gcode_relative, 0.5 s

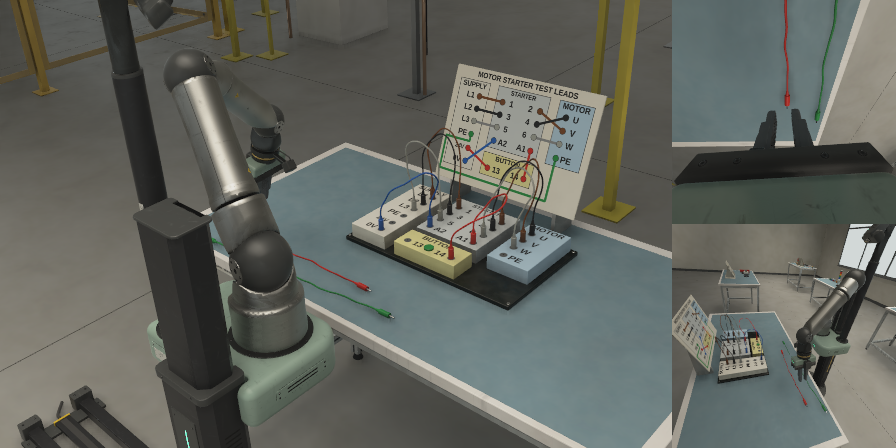R 379 421 971, -2 27 -96, -100 -10 0, 20. Base. Camera -710 -1002 1888, 60 63 -49, 70 -71 -7

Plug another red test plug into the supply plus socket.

G91 G1 X-9.2 Y10.0 Z-39.7 A15.3 B1.4 C-4.7 S19.5
